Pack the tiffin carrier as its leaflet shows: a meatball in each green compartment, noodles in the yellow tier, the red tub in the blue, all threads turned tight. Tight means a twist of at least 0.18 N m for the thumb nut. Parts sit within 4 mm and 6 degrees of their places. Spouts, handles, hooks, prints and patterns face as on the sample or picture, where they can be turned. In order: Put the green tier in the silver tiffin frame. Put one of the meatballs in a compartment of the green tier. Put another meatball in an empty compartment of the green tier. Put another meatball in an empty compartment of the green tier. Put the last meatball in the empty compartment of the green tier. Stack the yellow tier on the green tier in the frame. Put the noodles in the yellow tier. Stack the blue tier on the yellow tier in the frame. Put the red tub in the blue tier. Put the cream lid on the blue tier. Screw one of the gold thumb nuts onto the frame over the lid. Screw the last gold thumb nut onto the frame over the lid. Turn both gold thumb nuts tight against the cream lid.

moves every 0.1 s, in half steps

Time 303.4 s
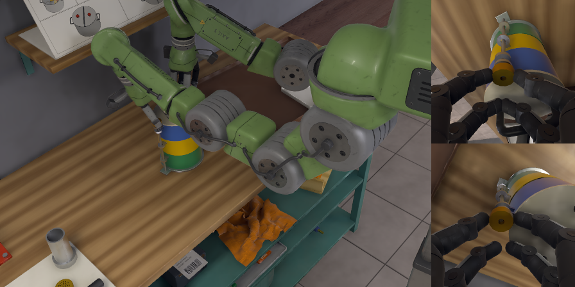C543 R467705530493600502476500403024t518478647i518519646m482510647r482491647e540670502 L454703501531594516455500589018t518516646i518483645m482495645r482504645e493660442

Rm500495500r500505500 Li502544470
Rt500509497i500489496m500489495r500511495 Li502544470
Rt500522491i500471486m500473483r500528483 Li502544470
Rt500502499i500497499m500495498r500505498 Li502544469
Rt500514494i500480492m500478488r500522488 Li502544469
Rt500526487i500465480m500464475r500536474 Li502544469
Rt500533482i500457471m500457464r500543464 Li502544470
Ri500458472m500457465 Li502544470
Li502544469
Li502544469
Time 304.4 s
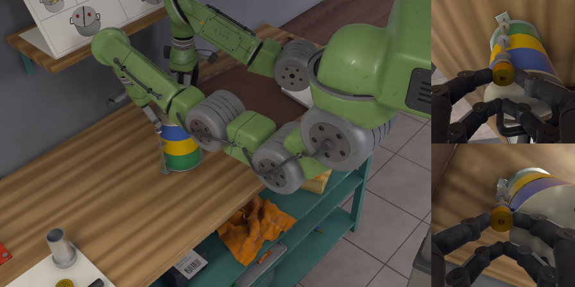C543 R467705530493600502476500403019t519481646i518516646m482505646r482495646e540670502 L454703501531594516455500589018t518516646i518483645m482495645r482504645e493660442

Li502544469
Li502544470
Rt500523489i500468483m500468478r500533478 Li502544470
Rt500507497i500490496m500489495r500511495 Li502544469
Rt500499500i500501500m500501500r500499500 Li502544469
Rt500499500i500501500m500501500r500499500 Li502544469
Rt500499500i500501500m500501500r500499500 Li502544470
Rt500498500i500502500m500501500r500499500 Li502544470
Rt500494500i500506500m500507500r500493500 Li502544470
Rt500490500i500509500m500515500r500485500 Li502544469
Rt500493501i500507501m500516500r500484500 Li502544469
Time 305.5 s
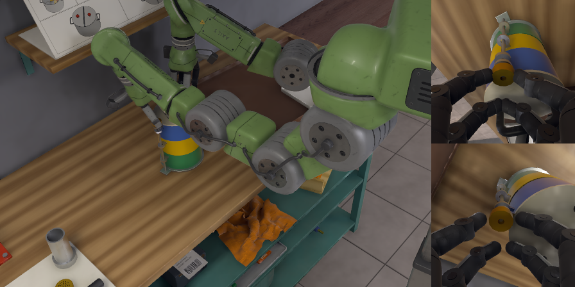C543 R467705530493600502476500403032t519474646i518522646m482512646r482487647e540670502 L454703501531594516455500589018t518516646i518483645m482495645r482504645e493660442

Rt500498500m500513500 Li502544469
Rt500502500i500504501r500493500 Li502544470
R502498498t500504500i500504501m500503500r500497500 Li502544470
Li502544470
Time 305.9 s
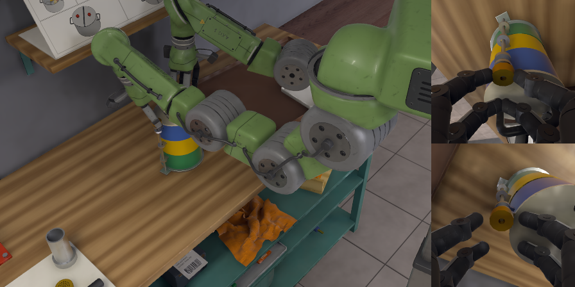C543 R467705530493600502476500403036t519472646i518525646m482524646r482475647e540670502 L454703501531594516455500589018t518516646i518483645m482495645r482504645e493660442

R502500498i500504501 Li502544469
R502500498t500501500i500504501 Li502544469
Ri500505502 Li502544470
Li502544470
Li502544470
Ri500505501 Li502544469
R502500498500496500500i500506501 Li502544469
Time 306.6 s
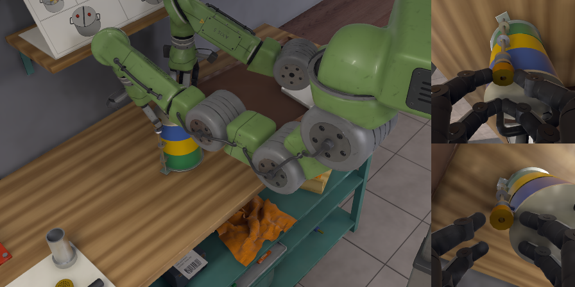C543 R467704530493600502476500403034t519475646i518525646m482525646r482475647e540670502 L454703501531594516455500589018t518516646i518483645m482495645r482504645e493660442

R502494494500476500500 Li502544470
R504488490500454500500 Li502544470
R506486486500432500500 Li502544469
R506488486500418500500i500497500 Li502544469
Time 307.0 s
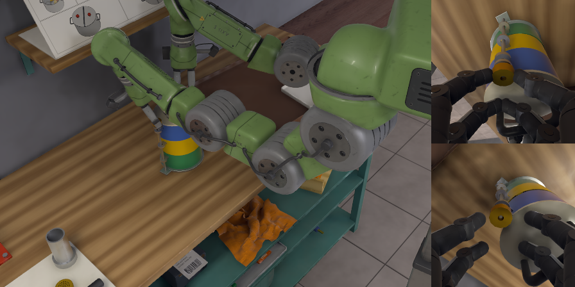C543 R467703528493600499515500401040t519475646i518530647m482525646r482475647e540667502 L454703501531594516455500589018t518516646i518483645m482495645r482504645e493660442

R508496486500412500500i500495499 Li502544470
R510504488500416500500 Li502544470
R510510490500428500500 Li502544470
R508510492500444500500 Li502544469
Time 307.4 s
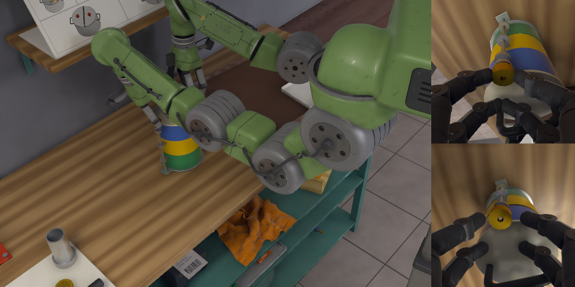C543 R469704525495600495566500425035t519475646i518526646m482525646r482475647e541665502 L454703501531594516455500589018t518516646i518483645m482495645r482504645e493660442

R506506496500470500500 Li502544469
Li502544470
Li502544470
Li502544470
Li502544469
Li502544469
R502500498m500501501 Li502544470
R502502498 Li502544470
Li502544470
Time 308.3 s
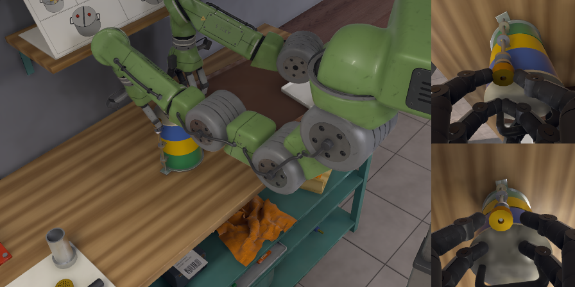C543 R469705525495600495572500431035t519475646i518526646m482525647r482475647e541664502 L454703501531594516455500589018t518516646i518483645m482495645r482504645e493660442

Li502544470
Li502544470
Rm500501500 Li502544470
Li502544470
Li502544470
R502502498500500502500 Li502544469
Rm500501501 Li502544469
Li502544470
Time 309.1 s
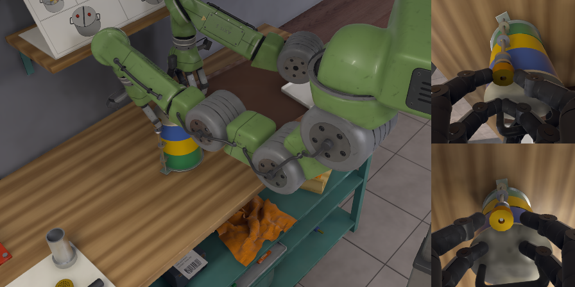C543 R469705525494600494572500431035t519475646i518526646m482525646r482475647e542665502 L454703501531594516455500589018t518516646i518483645m482495645r482504645e493660442

Rm500501501 Li502544470
Rr500501500 Li502544470
Rt500505500i500495500m500496500r500505500 Li502544470
Li502544470
Rt500505500m500495500r500506500 Li502544470
Rt500505500i500495500m500495500r500506500 Li502544470
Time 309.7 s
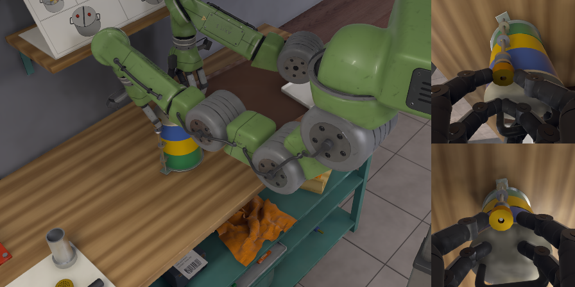C543 R469705525494600494572500431026t519479647i518521646m482523646r482479647e542665502 L454703501531594516455500589018t518516646i518483645m482495645r482504645e493660442

R504502500t499500500i500495500r500506500 Li502544470
Rt500499500m500496500r500506500 Li502544470
Ri500495500m500496500r500506500 Li502544469
Ri500501500m500496500r500506500 Li502544470
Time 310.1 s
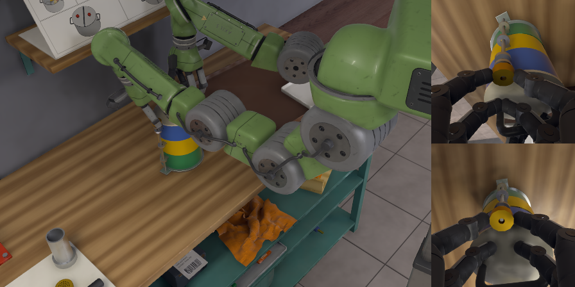C543 R469705525494600494572500431023t518479647i518518647m482519646r482485647e542665502 L454703501531594516455500589018t518517646i518483645m482495645r482504645e493660442

Ri500501500m500496500r500506500 Li502544470
Rm500496501r500506500 Li502544470
Rm500496501r500506500 Li502544470
Rm500495500r500505500 Li502544470
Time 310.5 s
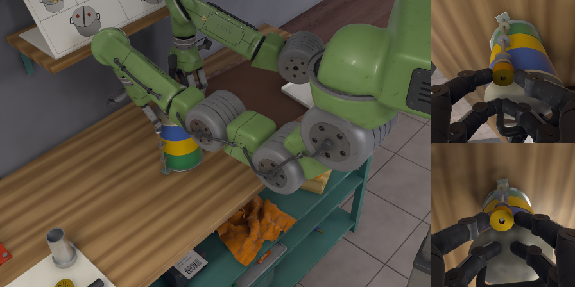C543 R469705525494600494572500431024t519479647i518519647m482515647r482492647e542665502 L454703501531594516455500589018t518517646i518483645m482495645r482504645e493660442

Rm500495500r500504500 Li502544470
Rm500494500 Li502544470
Rm500495500 Li502544470
Rm500495500 Li502544470
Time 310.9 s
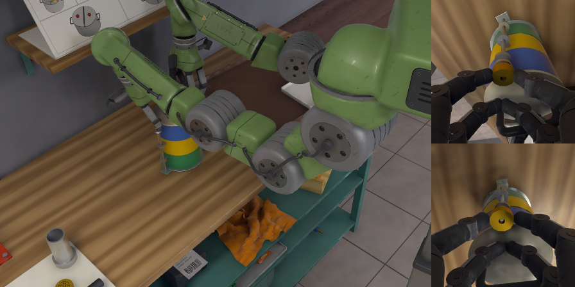C543 R469705525494600494572500431024t519479647i518519647m482510647r482495647e542665502 L454703501531594516455500589018t518516646i518483645m482495645r482504645e493660442

Rm500495500 Li502544470
Rt500508497i500488496m500489495r500512494 Li502544470
Rt500521491i500470486m500472483r500529482 Li502544470
Rt500532484i500457473m500460469r500542467 Li502544470
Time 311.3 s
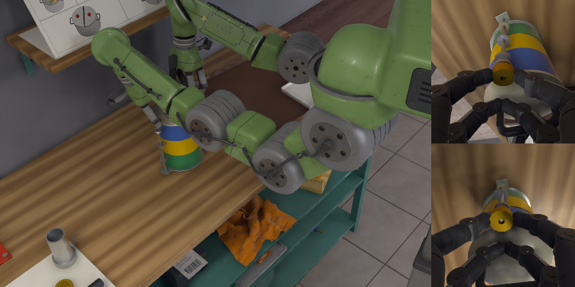C543 R469705525494600494572500431018t519482646i518516646m482506646r482497646e542665502 L454703501531594516455500589018t518516646i518483645m482495645r482504645e493660442

Rt500532482i500456470m500458466r500543464 Li502544470
Li502544469
Li502544470
Rt500531483 Li502544470
L502496498500502500500i502544470
L502496498500512500500i502544470
L504496496500530500500i502544469
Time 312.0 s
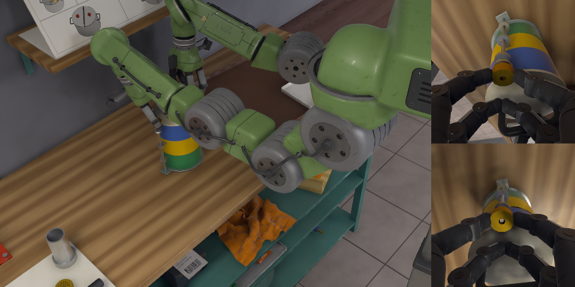C543 R469705525494600494572500431017t519483645i518516646m482506645r482497646e542665502 L454703501532594514460500592018t519516646i518483645m482495645r482504645e492659442

L504496496500530502500i502544469
L502496496500516502500i502544469
Li502544469
Li502544469
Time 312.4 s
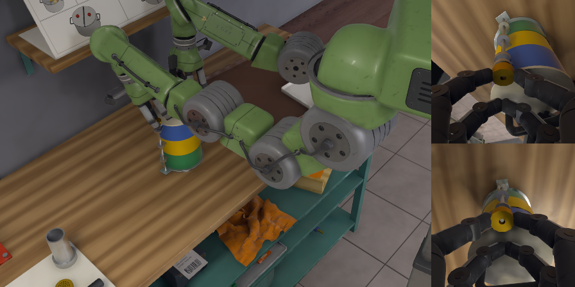C543 R469705525494600494572500430017t519483645i518516646m482506645r482497646e542665502 L454703501533594511470499595018t519516646i518483645m482495645r482504645e492656444

Li502544470
Li502544470
Li502544469
Li502544469
Li502544469
Li502544469
Li502544469
Li502544469
L502496496500502500500i502544469
L502496496500508500500i502544469
L502496496498512500500i502544470
Li502544470
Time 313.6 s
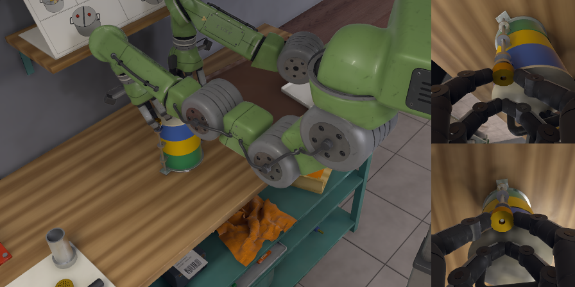C543 R469705525494600494572500431017t519483645i518516646m482506645r482497646e542665502 L454703500534594509474500597018t519517646i518483645m482495645r482504645e491654444

Li502544469
Li502544469
Li502544469
Lt499478490i502534481m500531480r500469479
Lt500493497i501511496m500510495r500490495
Lt500501500i500499500m500499500r500501500
Lt500501500i500499500m500499500r500501500
L504498498t500501500i500499500m500499500r500501500
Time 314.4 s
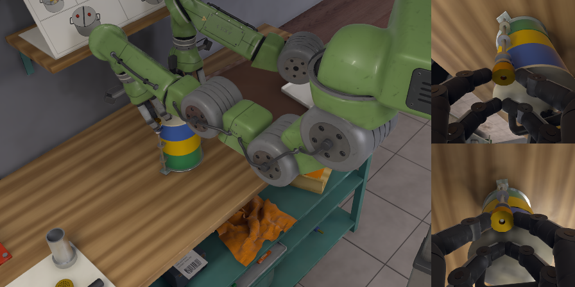C543 R469705525494600494572500431017t519483645i518516646m482506645r482497646e542665502 L454703500534594508475500597023t519519646i518481646m482492646r482506646e491654444

Lt500501500i500499500m500499500r500501500
Lt500506500i500494500m500492500r500508500
Lt500510500i500490500m500485500r500516500
Lt499508500i500492500m500485500r500517500
Lt499503501i500497501m500489501
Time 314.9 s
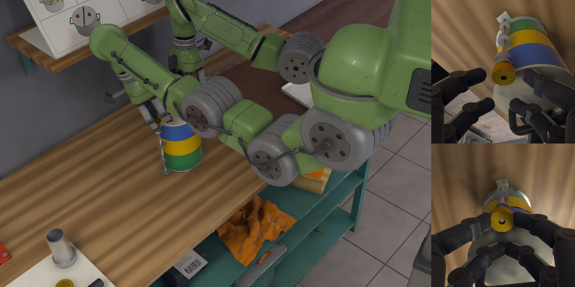C543 R469705525494600494572500431017t519483645i518516646m482506645r482497646e542665502 L454703500534594508476500597039t519528646i518473646m482481646r482518646e491654445

L502498498500498500500t500498501i500502501r500507501
L502498500502488500500t500497500i500503500
L502498500502472500500
L502500500500454500500
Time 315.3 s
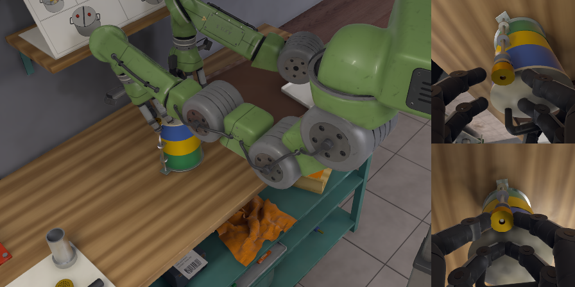C543 R469705525494600494572500431017t519483645i518516646m482506645r482497646e542665502 L454703501533594512466500594035t518526647i518475647m482475647r482525647e492657443

L500498502500442500500
L500500502500438500500
L500498502500436500500
L498498502500434500500
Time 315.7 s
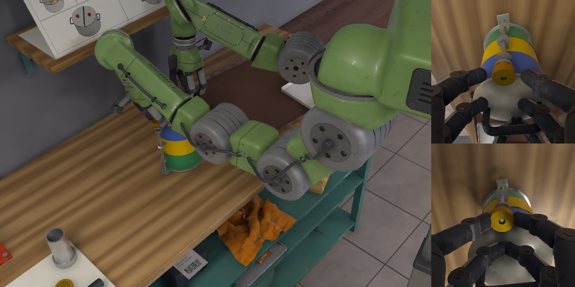C543 R469705525494600494572500431017t519483645i518516646m482506645r482497646e542665502 L453703502524594525429500570035t518525646i518475646m482475647r482525647e495668439

L498498502500434500500
L498500502500434498500
L498500502500440498500
L498500502500454500500
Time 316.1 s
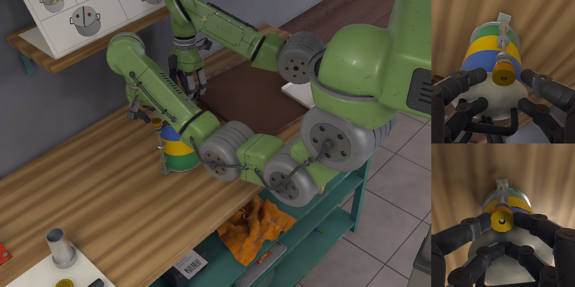C543 R469705525494600494572500431017t519483645i518516646m482506645r482497646e542665502 L452703503512594533406500535035t518525646i518475646m482475647r482525647e499677437

L500498500500468500500
L502498500500484500500
hold
hold
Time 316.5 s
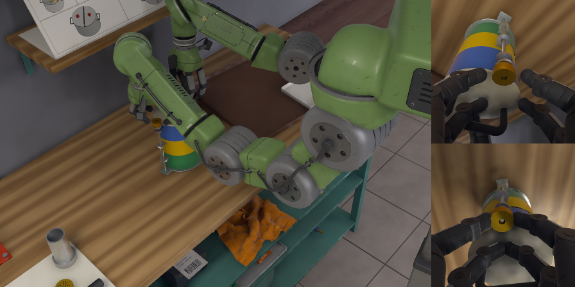C543 R469705525494600494572500431017t519483645i518516646m482506645r482497646e542665502 L451703503505594534401500516035t518525646i518475646m482475647r482525647e500679436

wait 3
L502500500
hold
Rt500530484i500456469
hold
hold
Lt500497500i500503500m500503500r500496500
Lt500495500i500505500m500505500r500494500
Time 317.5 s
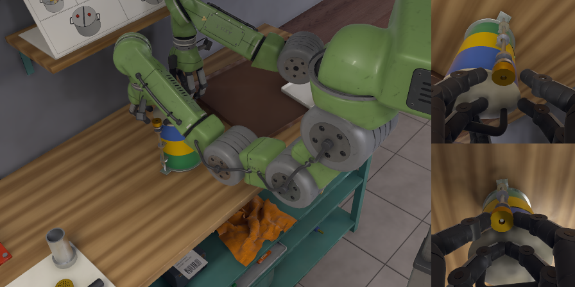C543 R469705525494600494572500431017t519482645i518516646m482506645r482497646e542665502 L451703503505594534401500516032t518524646i518476646m482476647r482524647e500679436

hold
Lt500495500i500505500m500505500r500494500
Lt500495500i500505500m500505500r500494500
Li500505500m500505500r500494500
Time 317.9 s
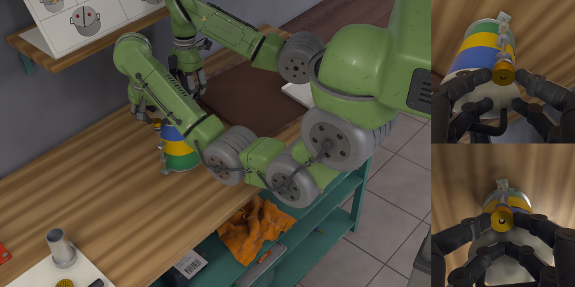C543 R469705525494600494572500431017t519482645i518516646m482506645r482497646e542665502 L451703503505594534401500516022t518519647i518481647m482482647r482517647e500679436

Lt500501500i500499500m500505500r500494500
Lt500501500i500499500m500505500r500494500
Lm500505500r500494500
Lm500505500r500494500
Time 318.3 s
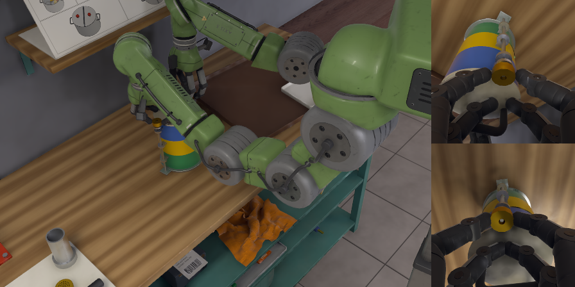C543 R469705525494600494572500431017t519482645i518516646m482506645r482497646e542665502 L451703503505594534401500516024t518520647i518480647m482488647r482510647e500679436

Lm500505500r500494500
Lm500505500r500495500
Lm500505500
Lt500492498i500511497m500510496r500489495
Lt500479491i500529486m500527483r500472482
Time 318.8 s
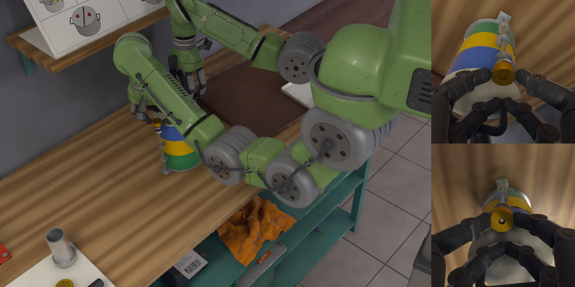C543 R469705525494600494572500431017t519482645i518516646m482506645r482497646e542665502 L451703503505594534401500516022t518519647i518481647m482493647r482506647e500679436

Lt500468483i500543473m500540469r500459467
Lt500467480i500545469m500542465r500457463
Li500544471m500541467
Lr500458465
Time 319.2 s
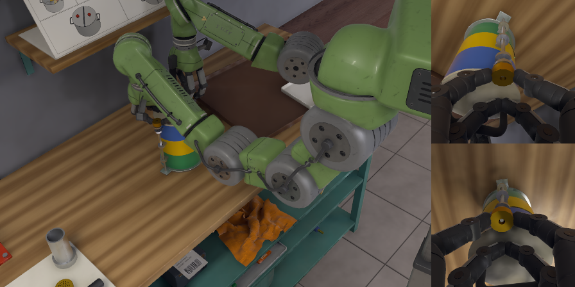C543 R469705525494600494572500431017t519482645i518516646m482506645r482497646e542665502 L451704503505594534401500516018t518516646i518483646m482495645r482504646e500679436

Lt500469482
Li500545470
hold
hold
L502496498
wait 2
L504496498500520500500
L506496498500536500500
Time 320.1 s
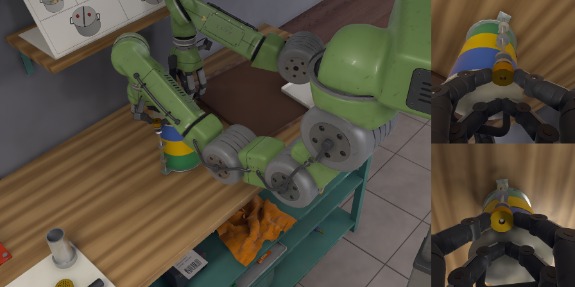C543 R469705525494600494572500431017t519482645i518516646m482506645r482497646e542665502 L452704503509594534403500525017t519516645i518483646m482495645r482504646e500679437

L504496498500528500500
hold
hold
hold
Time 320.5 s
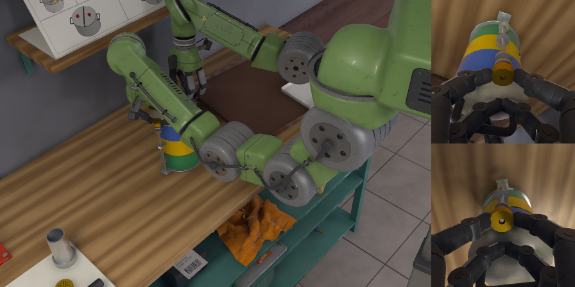C543 R469705525494600494572500431017t519482645i518516646m482506645r482497646e542665502 L452704503512594533406500533017t519516645i518483646m482495645r482504646e498677437

L504496498500510502500
L504496498500520502500
L504496498498516500500
hold
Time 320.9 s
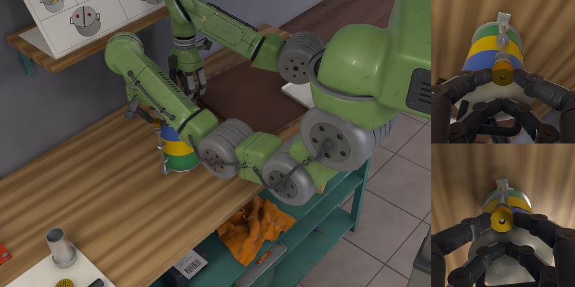C543 R469705525494600494572500431017t519482645i518516646m482506645r482497646e542665502 L452704503514594531409500541017t519516645i518483646m482495645r482504646e498675437

hold
hold
L504496496500524500500
L506496496500544500500
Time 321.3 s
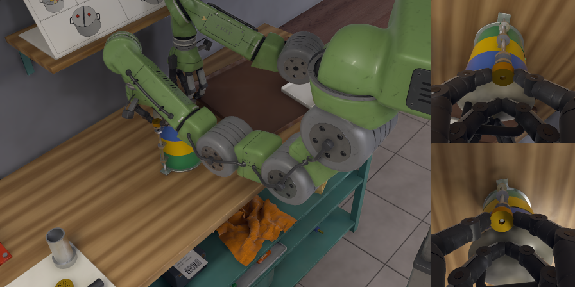C543 R469705525494600494572500431017t519482645i518516646m482506645r482497646e542665502 L453704503518594529414500551017t519516645i518483646m482495645r482504646e497674438

L504496496500534500500
hold
hold
hold
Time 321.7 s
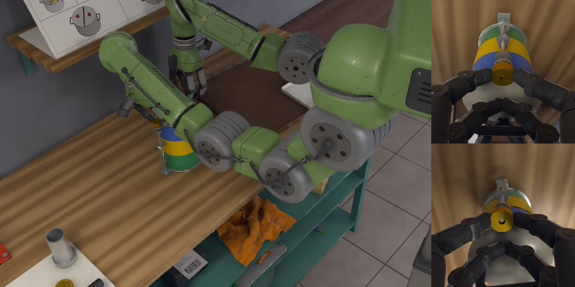C543 R469705525494600494572500431017t519482645i518516646m482506645r482497646e542665502 L453704503521594528419501559017t519516645i518483646m482495645r482504646e496671439

L504496496500524502500
L506496496500544502500
L504496496500534500500
hold
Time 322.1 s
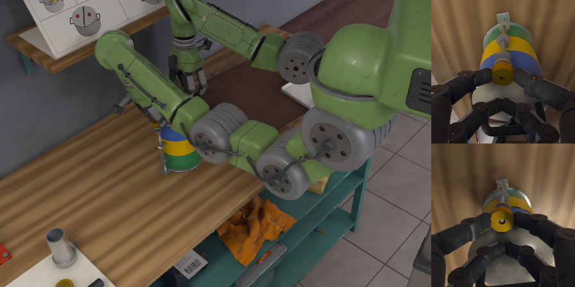C543 R469705525494600494572500431017t519483645i518516646m482506645r482497646e542665502 L453703502526594523433500575018t519516645i518483646m482495645r482504646e494667440

hold
hold
L504496498500518502500
L504496496500532502500
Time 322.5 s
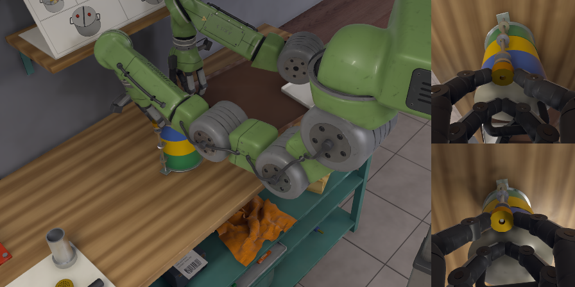C543 R469705525494600494572500431017t519483645i518516646m482506645r482497646e542665502 L454704502527594521440500580018t519516645i518483646m482495645r482504646e494666440

L504496496500526500500i501545470
Li501545470
Li501545470
Li502545470
L502496498500502500500i502545470
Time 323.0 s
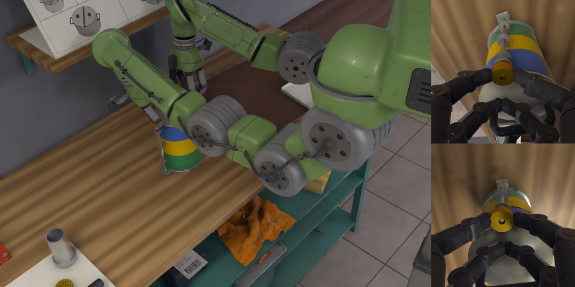C543 R469705525494600494572500431017t519483645i518516646m482506645r482497646e542665502 L454704502529594519446500584018t519516645i518483646m482495645r482504646e493663441

L504496498500512500500i502545470
L504496496498522502500i502545470
L504496496498518502500i502545470
Li502545470
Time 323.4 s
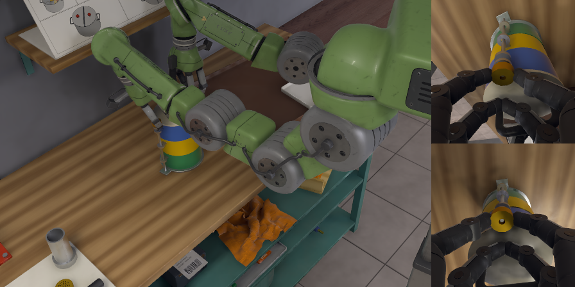C543 R469705525494600494572500431017t519483645i518516646m482506645r482497646e542665502 L454704501531594515455500589018t519516645i518483646m482495645r482504646e493660442

Li502545470
Li502545469
Li502545469
L502496498500502500500i502545469
L502496498500510500500i502545469
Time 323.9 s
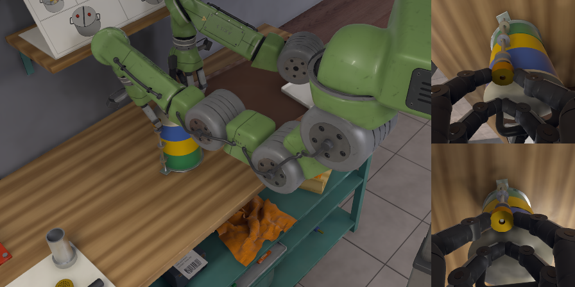C543 R469705525494600494572500431017t519483645i518516646m482506645r482497646e542665502 L454704501531594515455500589018t519516645i518482646m482495645r482504646e493660442

L504496496500518500500i502545469
Ri501456469 L504496496500516500500t498469483i502545469
Ri501456469 Li503545469
Ri501456469 Li503545469
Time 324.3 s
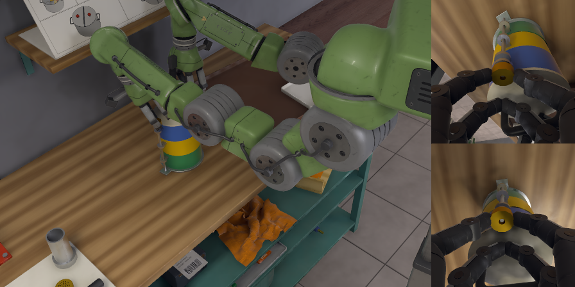C543 R469705525494600494572500431017t519483645i518516646m482506645r482497646e542665502 L454704501533594513463500593018t519516646i518483646m482495645r482504646e492658443

Ri501456469 Li503545469
Ri501456469 Li503545469
Ri501456469 Li503545469
Ri501456469 L504496498500510502500i503545469
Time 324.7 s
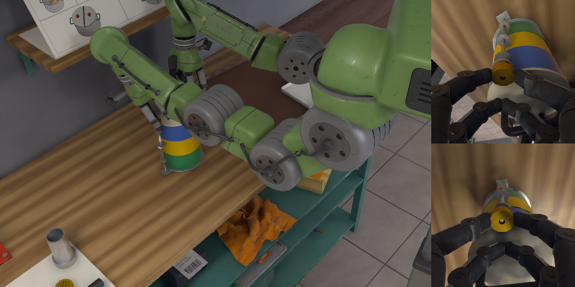C543 R469705525494600494572500431017t519483645i518516646m482506645r482497646e542665502 L454704501533594513463500593018t518516646i518483646m482495645r482504646e492658443

Ri501456469 L504496496500522502500i503545469
Ri501456469 L504496496500522500500i503545469
Ri501456469 L502496498500514500500i503545469
Ri501456469 L502496498i503545469
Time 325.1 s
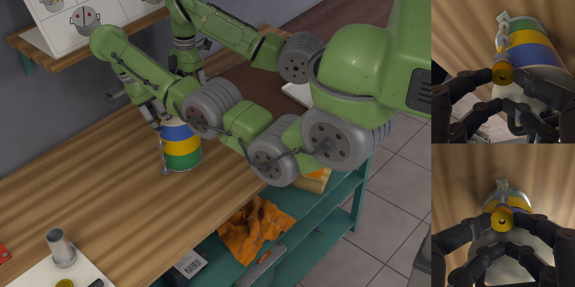C543 R469705525494600494572500431017t519483645i518516646m482506645r482497646e542665502 L454704501534594509475500597018t518516646i518482646m482495645r482504646e491654444

Ri501455469 Li503545469
Ri501455469 Lt500471484i502544471m500539469r500459467
Ri501455469 Lt500485494i502524490m500522488r500478487
Ri501456469 Lt499500500i500501500m500501500r500499500
Ri501456469 Lt499501500i500499500m500499500r500501500
Ri501456469 Lt499501500i500499500m500499500r500501500
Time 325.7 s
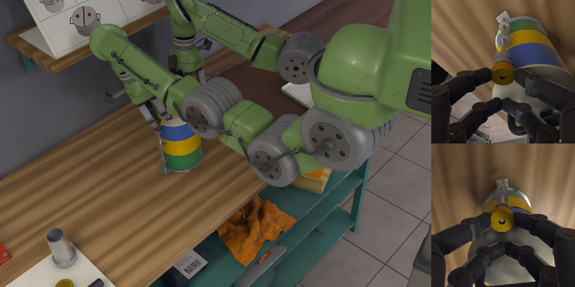C543 R469705525494600494572500430017t519482645i518516646m482506645r482497646e542665502 L454703501534594509475500597022t519518646i518481647m482493646r482506647e491654445

Ri501456469 Lt500501499i500499499m500499499r500501499
Ri501456469 Lt500503499i500498499m500498499r500502499
Ri501456469 Lt500510500i500491499m500486500r500513500
Ri501456469 Lt500510501i500491500m500484501r500518500
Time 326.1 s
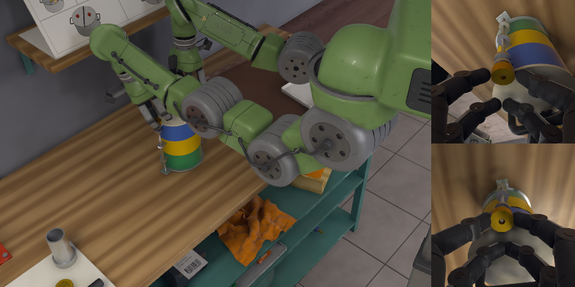C543 R469705525494600494572500431017t519482645i518516646m482506645r482497646e542665502 L454703501534594508475500597029t518522645i518478646m482489646r482509646e491654445

Ri501456469 Lt500506501i500494501
Ri501456469 Lt500500501i500500501r500510500
Ri501456469 L502498498500494500500t500497500i500503500m500497500
Ri501456469 L502498500500484500500i500503500
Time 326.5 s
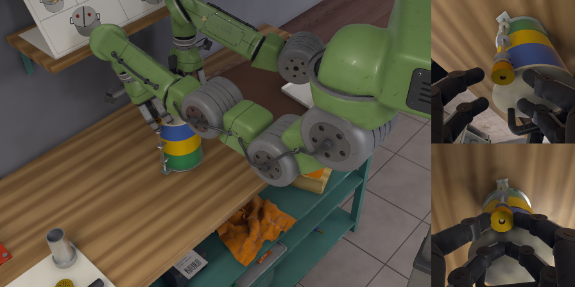C543 R469705525494600494572500431017t519482645i518516646m482506645r482497646e542665502 L454703501533594509474500596038t518527647i518473647m482476647r482525646e491654444

Ri502456469 L502498500500470500500m500499500
Ri502456469 L502498500500456500500
Ri502456469 L500498502500446500500
Ri502456469 L500500502500442500500
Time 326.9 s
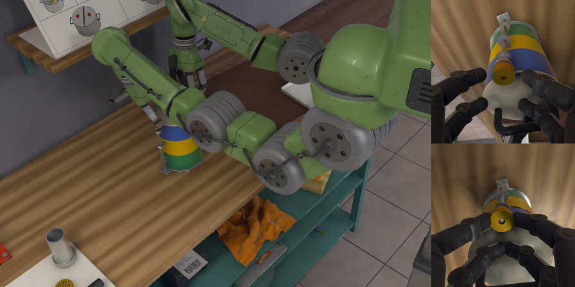C543 R469705525494600494572500431017t519482645i518516646m482506645r482497646e542665502 L454703502529594518446500584035t518526646i518474647m482475647r482525646e493662441

Ri502456469 L500500502500442500500
Ri502456469 L500500502500442500500
Ri502456469 L498498502500442500500
Ri502456469 L498500502500442500500
